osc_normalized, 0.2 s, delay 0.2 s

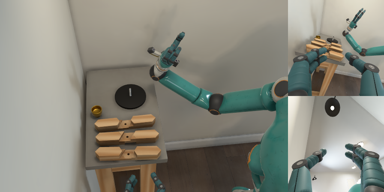R 500 -271 344, -33 19 92, 16 98 -15, 47, tips 0 -33 145, 12 31 146, -12 31 146. L 517 168 138, 32 -94 -13, -91 -34 24, 47, tips 0 33 146, 12 -31 147, -12 -31 147. Base. Camera 417 574 1047, 15 -62 -77, -97 -24 0

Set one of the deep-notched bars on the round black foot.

[0.048, 0.083, -0.136, -0.300, 0.025, -0.192, 0.26, 0.000, 0.000, 0.000, 0.000, 0.000, 0.000, 0.000, 0.000, 0.000, 0.064, -0.051, -0.028, 0.082, 0.046, 0.023, 0.25, 0.000, 0.000, 0.000, 0.000, 0.000, 0.000, 0.000, 0.000, 0.000, 0.000, 0.000, 0.000]
